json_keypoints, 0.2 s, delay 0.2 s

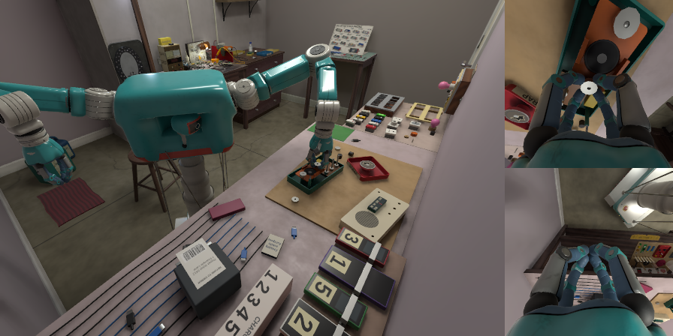R 368 -318 177, 0 1 -100, 3 100 1, 5, tips 0 -9 124, 9 0 124, 0 9 123, -9 0 123. L 317 503 67, 0 0 -100, 17 -99 0, 21, tips 0 17 123, 17 0 123, 0 -17 123, -18 0 124. Base. Camera 984 138 598, -79 13 -60, 18 98 -2
{"right": {"points": [368.2, -318.7, 297.2, 368.0, -330.4, 177.2, 368.7, -305.7, 177.3], "thumb": [0.0, -9.0, 123.5], "index": [9.4, 0.0, 123.7], "middle": [0.0, 9.0, 123.4], "ring": [-9.4, 0.0, 122.8]}, "left": {"points": [317.2, 503.0, 186.5, 320.9, 482.5, 66.6, 313.9, 523.4, 66.5], "thumb": [0.0, 17.4, 122.8], "index": [17.3, 0.0, 122.5], "middle": [0.0, -17.5, 123.0], "ring": [-17.5, 0.0, 123.5]}, "base": [0.0, 0.0, 0.000]}

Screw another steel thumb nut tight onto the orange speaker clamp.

{"right": {"points": [368.6, -318.7, 297.2, 368.4, -330.1, 177.2, 369.0, -306.1, 177.3], "thumb": [0.0, -8.8, 123.4], "index": [9.8, 0.0, 123.4], "middle": [0.0, 9.2, 122.7], "ring": [-9.1, 0.0, 122.6]}, "left": {"points": [317.4, 504.6, 200.7, 334.4, 483.2, 81.0, 301.7, 523.7, 80.4], "thumb": [0.0, 22.4, 122.8], "index": [23.0, 0.0, 122.4], "middle": [0.0, -23.2, 123.0], "ring": [-24.6, 0.0, 122.7]}, "base": [-0.2, 0.0, 0.000]}
